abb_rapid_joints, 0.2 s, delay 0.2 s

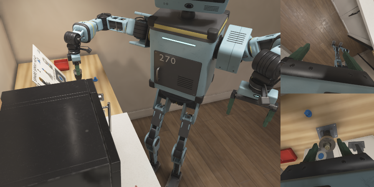R joints 119 110 -112 115 -98 90 47, 241 -571 998, 0 0 -100, 65 76 0, 63. L joints -17 126 32 104 121 -84 30, 401 381 1199, -1 0 -100, 0 -100 0, 110. Torso joints 510. Base. Camera 1087 319 1710, -71 -37 -60, -49 87 4
T_ROB_R: MoveAbsJ [118.8,109.9,-112.0,115.0,-97.6,89.6,47.0], vmax, fine, tool0;
T_ROB_R: g_MoveTo 63.1;
T_ROB_L: MoveAbsJ [-16.6,126.0,31.7,104.3,121.3,-83.7,29.9], vmax, fine, tool0;
T_ROB_L: g_MoveTo 110.0;
Set_torso [510.3];
Set_base [0.0,0.0,0.0];

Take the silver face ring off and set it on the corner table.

T_ROB_R: MoveAbsJ [118.3,110.1,-110.9,115.3,-97.4,89.6,90.2], vmax, fine, tool0;
T_ROB_R: g_MoveTo 23.1;
T_ROB_L: MoveAbsJ [-15.7,125.7,31.8,104.5,121.3,-84.1,30.1], vmax, fine, tool0;
Set_torso [508.4];
Set_base [-0.1,-0.2,0.0];
